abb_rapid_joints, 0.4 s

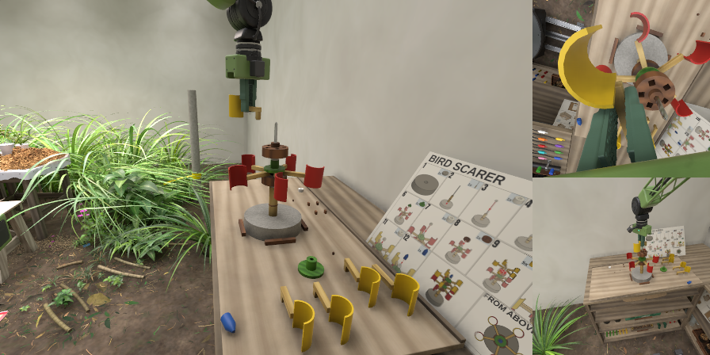R joints -9 26 96 0 58 -105, 807 120 344, -1 0 -100, 91 42 -1, 11. Torso joints 591. Base. Camera 616 -593 413, 31 90 -32, 95 -32 3
MoveAbsJ [-9.2,26.0,96.1,-0.1,58.3,-105.4], vmax, fine, tool0;
g_MoveTo 10.7;
Set_torso [591.2];
Set_base [0.0,0.0,0.0];

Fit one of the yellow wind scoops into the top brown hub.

MoveAbsJ [-10.2,31.1,95.3,-0.1,53.5,-108.8], vmax, fine, tool0;
g_MoveTo 0.0;
